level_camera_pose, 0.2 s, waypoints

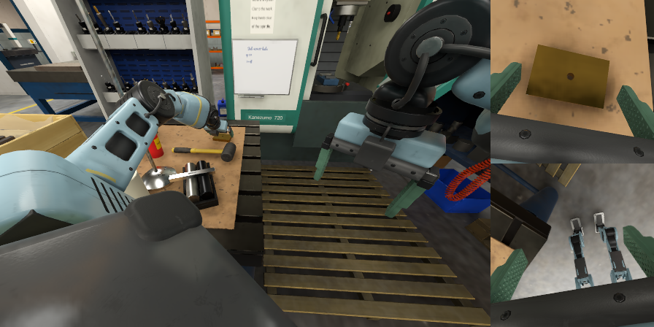R 191 218 199, 0 100 0, 73 0 -69, 110. L -129 428 790, 14 77 62, 98 0 -21, 110. Camera 1373, 0 63 78, 100 0 0
R548555300500600500573500431110 L468607447514577562598500479110

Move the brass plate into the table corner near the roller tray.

L468610450514577563598500479110
